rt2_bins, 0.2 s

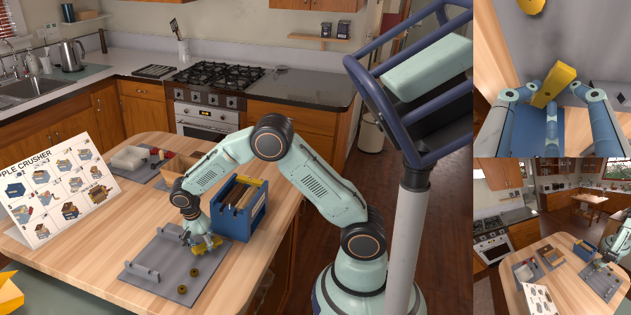R 473 -93 955, -18 -19 -97, 72 -69 0, 35, tips 0 -28 151, 21 13 148, -21 12 147. Base. Camera 194 823 1845, 15 -85 -50, -99 -17 -1

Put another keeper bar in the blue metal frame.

0 128 128 138 128 128 128 220 128 128 128 128 128 128 128 128 128 128 128 128
